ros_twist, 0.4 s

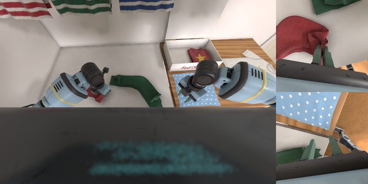R 379 -243 214, 0 0 -100, -84 -54 -1, 40. L 425 206 164, 5 7 -100, -58 -81 -9, 7. Base. Head 0 62. Camera 136 0 728, 47 0 -88, 0 -100 0

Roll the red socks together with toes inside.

right_twist: {linear: {x: 0.000, y: 0.000, z: 0.000}, angular: {x: 0.00, y: 0.00, z: 0.00}}
right_gripper: {position: 0.040}
left_twist: {linear: {x: 0.010, y: 0.018, z: 0.018}, angular: {x: -0.22, y: 0.13, z: 0.06}}
left_gripper: {position: 0.007}
cmd_vel: {linear: {x: 0.000, y: 0.000}, angular: {z: 0.000}}
head: {pan: 0.00, tilt: 0.00}
